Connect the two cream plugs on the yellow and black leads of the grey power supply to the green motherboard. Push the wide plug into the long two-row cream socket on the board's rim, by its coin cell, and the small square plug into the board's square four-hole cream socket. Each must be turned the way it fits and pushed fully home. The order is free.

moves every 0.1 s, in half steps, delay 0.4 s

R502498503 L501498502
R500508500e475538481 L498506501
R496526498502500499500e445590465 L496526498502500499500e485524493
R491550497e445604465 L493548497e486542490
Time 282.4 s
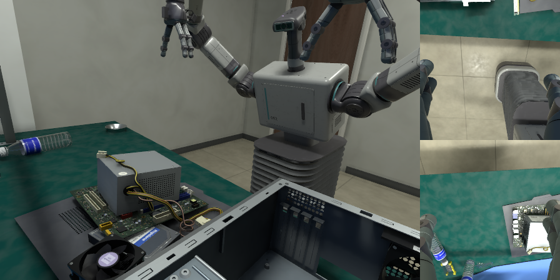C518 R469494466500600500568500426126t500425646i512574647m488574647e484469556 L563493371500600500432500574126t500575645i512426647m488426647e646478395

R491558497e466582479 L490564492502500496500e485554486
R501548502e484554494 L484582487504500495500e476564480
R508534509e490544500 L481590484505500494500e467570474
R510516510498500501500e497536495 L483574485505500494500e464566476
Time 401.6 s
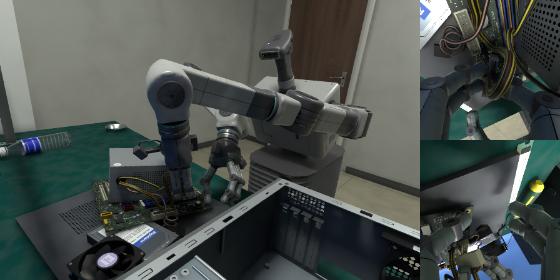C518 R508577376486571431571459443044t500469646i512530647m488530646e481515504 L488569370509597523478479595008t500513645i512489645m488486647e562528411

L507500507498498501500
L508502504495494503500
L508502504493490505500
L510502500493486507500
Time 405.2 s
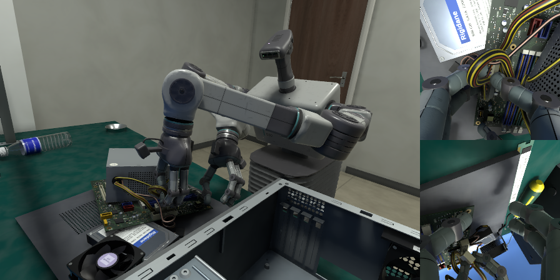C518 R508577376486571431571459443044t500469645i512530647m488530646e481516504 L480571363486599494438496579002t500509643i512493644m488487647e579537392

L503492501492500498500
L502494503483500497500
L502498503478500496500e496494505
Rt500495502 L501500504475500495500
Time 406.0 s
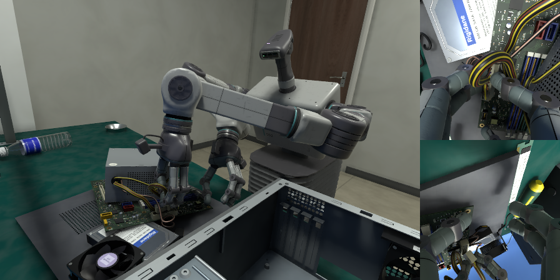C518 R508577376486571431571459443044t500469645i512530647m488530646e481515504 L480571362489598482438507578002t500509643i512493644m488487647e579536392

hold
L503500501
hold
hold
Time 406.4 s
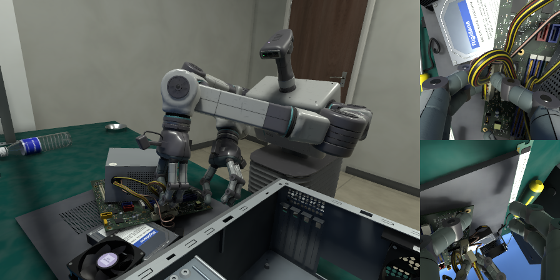C518 R508577376486571431571459443044t500469646i512530647m488530646e481515504 L480571363490595470439518577002t500509643i512493644m488487647e579536392

Rt500495500
hold
L501500502498498501500
L499500503
L498500504498500504500
L498500504497502507500
L499502503
Rt500494501 L501504502498500504500
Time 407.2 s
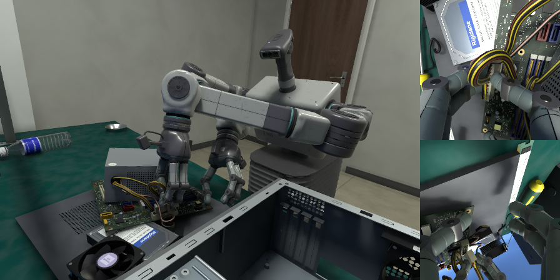C518 R508577376486571431571459443044t500469645i512530647m488530646e481515504 L480571363490595469439519577002t500509643i512493644m488487647e580536392

L499504503498500504500
L500504500
L500502500498500501500
hold
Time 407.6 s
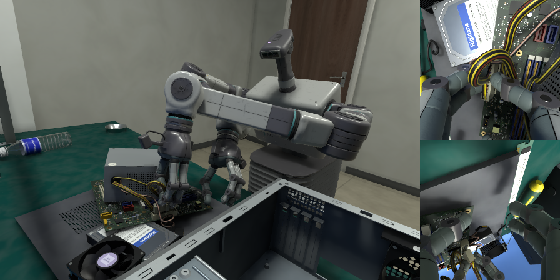C518 R508577376486571431571459443044t500469645i512530647m488530646e481515504 L479571363487594468439518577002t500509643i512493644m488487647e581537390

Rt500495502
hold
hold
L501502502
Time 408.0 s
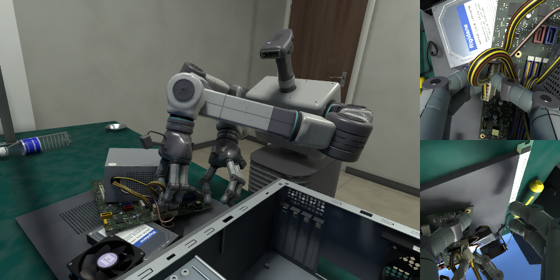C518 R508577376486571431571459443045t500469645i512530647m488530646e481515504 L479571363485593467439517577002t500509643i512493644m488487647e582537390

Rt500495501 L503504501498498501500
L503506501499498503500
L503508501499500503500
L500508500498500504500
L502508499498500504500
Rt500495500 L502508499498500504500
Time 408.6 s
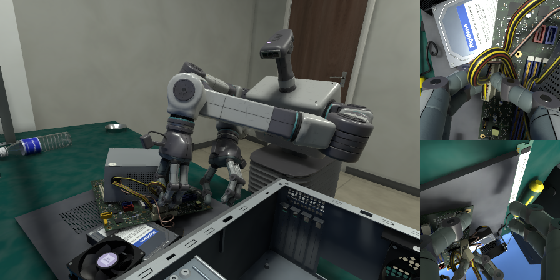C518 R508577376486571431571459443044t500469646i512530647m488530646e481515504 L479572363484593467439517577002t500509643i512493644m488487647e583538389

L502510499497500502500
L501510502497500502500
L501510502495500503500
L503510501
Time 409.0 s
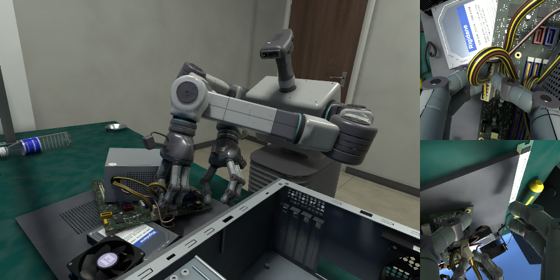C518 R508577376486571431571459443044t500469646i512530647m488530646e481515504 L479572363481592466438515577002t500509643i512493644m488487647e585539388

L503510501497500502500
hold
Rt500495501
hold
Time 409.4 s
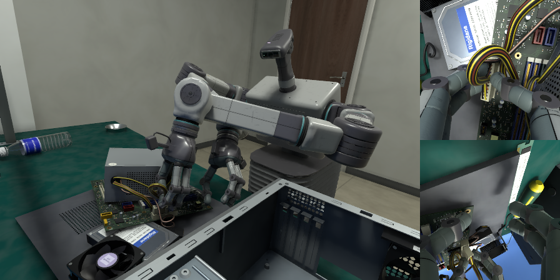C518 R508577376486571431571459443044t500469645i512530647m488530646e481515504 L479573363478591465438515577002t500509643i512493644m488487647e587540387

hold
Le492490503
Le497472502
Le498462504
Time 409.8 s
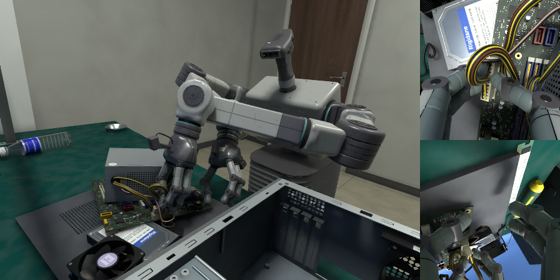C518 R508577376486571431571459443044t500469645i512530647m488530646e481515504 L479573363476590464438515577002t500509643i512493644m488487647e588541386

L500506500e497458507
Le496460508
Rt500495502 L502508499
L502510499500498500500
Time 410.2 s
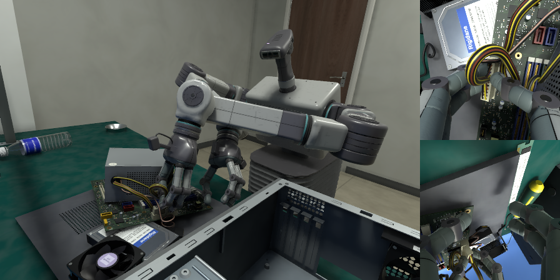C518 R508577376486571431571459443044t500469645i512530647m488530646e481516504 L479573363476590464438515577002t500509643i512493644m488487647e588538386

L500512500498498501500
Rt500495501 L501512502499500503500e497504499
L501514502
L500514500502500503500
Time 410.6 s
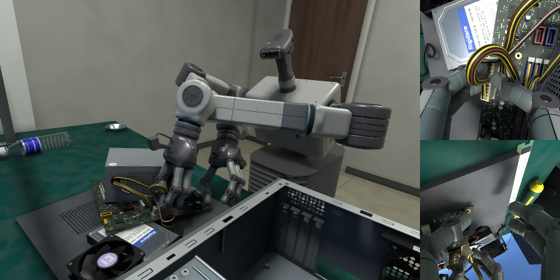C518 R508577376486571431571459443044t500469645i512530647m488530646e481516504 L479573363476590464438515577002t500509643i512493644m488487647e590530386

L499516503504500502500
L498516504504500502500
L498518504506502501500
Rt500496500 L496518505506502501500
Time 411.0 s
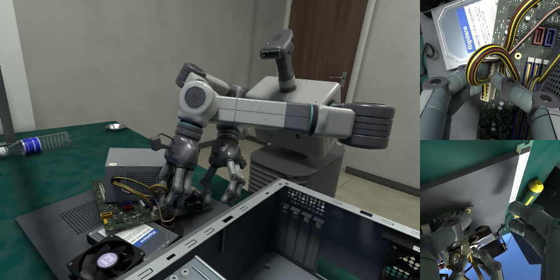C518 R508577376486571431571459443045t500469646i512530647m488530646e481516504 L479573363474589464437513577002t500509643i512493644m488487647e591529386

L496518505506500501500
L496520505506500501500
hold
hold
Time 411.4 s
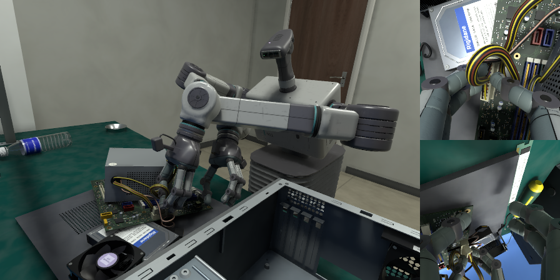C518 R508577376486571431572459443045t500468646i512530647m488530646e481516504 L479574363471590466437509577002t500509643i512492644m488487647e593530385

hold
L496520508
L494520509
L494520509504502499500
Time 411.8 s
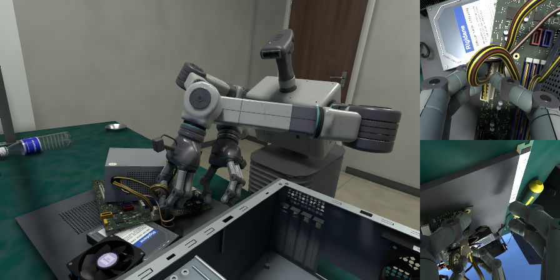C518 R508577376486571431572459443045t500468645i512530647m488530646e481516504 L479574363469590468437506577002t500508643i512492644m488487647e593531384

L494520512
L492520513
Rt500497501 L491522516504502499500
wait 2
L491522516504502499500
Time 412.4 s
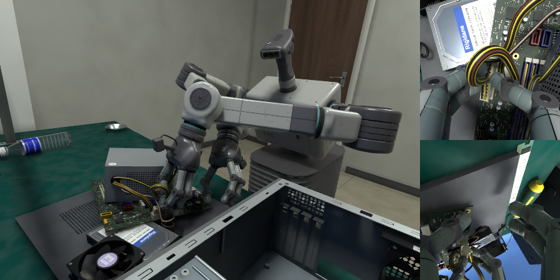C518 R508577376486571431572459443045t500468645i512530647m488530646e481516504 L479574363469590468437506578002t500508643i512492644m488487647e594531384

hold
hold
L492520513508502502500
L494520512512502504500
L495520511516504506500
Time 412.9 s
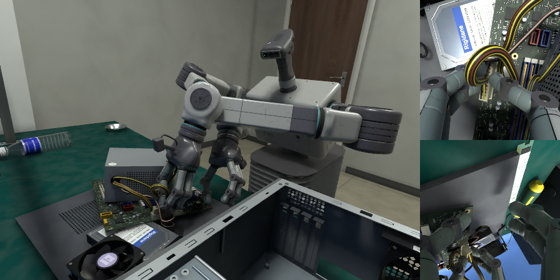C518 R508577376486571431571459443045t500468645i512530647m488530646e481516504 L479574363468589469437505578002t500507643i512491644m488486647e594531384

L495520511520504508500
L494518509522504511500
L494518509524504510500
L496518508524504510500e508518494
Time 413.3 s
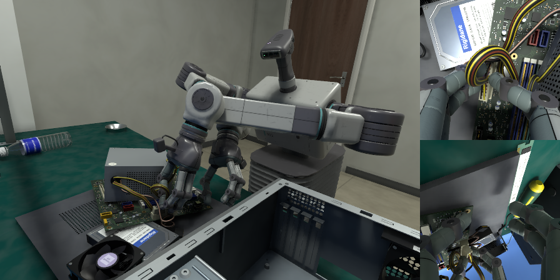C518 R508577376486571431571459443045t500468645i512530647m488530646e481516504 L479574363466590472437501578002t500507643i512491644m488485647e594532383

L496518508522504511500
L494518509518502509500
L494518509516502506500
Rt500498501
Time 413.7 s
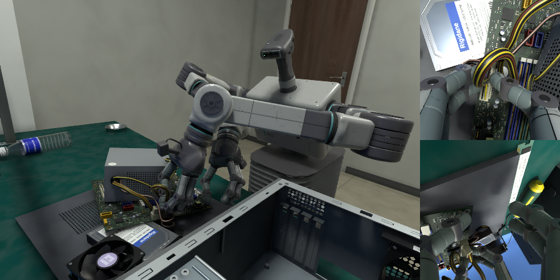C518 R508577376486571431571459443045t500468645i512530647m488530646e481516504 L479573363459590484439487578002t500508643i512491644m488486647e598534382

L494518512
hold
hold
Rt500498500 L492518513501502497500
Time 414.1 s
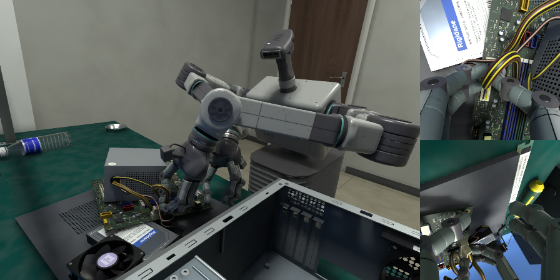C518 R508577376486571431571459443045t500468645i512530647m488530646e481516504 L479573363453588493441475577003t500509643i512491643m488485647e601536380

L492518513495502493500
L492520513489500491500
L491520516485500489500
L491522516485500489500
L490524514487500487500
L490524514487500487500
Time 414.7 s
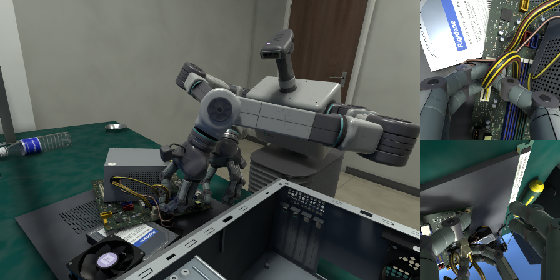C518 R508577376486571431571459443045t500468645i512530647m488530646e481516504 L479573363455589491441477577003t500509643i512491643m488486647e601535380

L492526513487500487500
L492526513488500489500
L494524512492500491500e476498511
hold
